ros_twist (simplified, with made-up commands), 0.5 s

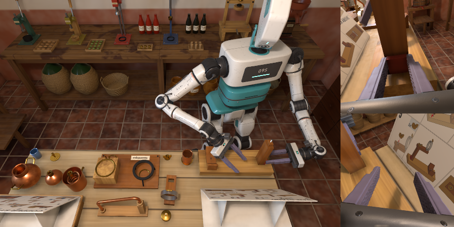R 455 -190 128, 54 57 -62, 61 -77 -17, 70. L 434 -4 75, -24 -94 -25, -97 25 0, 39. Base. Camera 882 -649 1113, -65 15 -75, 23 97 -1

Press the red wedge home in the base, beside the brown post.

right_twist: {linear: {x: 0.000, y: 0.000, z: 0.000}, angular: {x: 0.00, y: 0.00, z: 0.00}}
right_gripper: {position: 0.070}
left_twist: {linear: {x: 0.000, y: 0.000, z: -0.025}, angular: {x: 0.00, y: 0.00, z: 0.00}}
left_gripper: {position: 0.029}
cmd_vel: {linear: {x: 0.000, y: 0.000}, angular: {z: 0.000}}
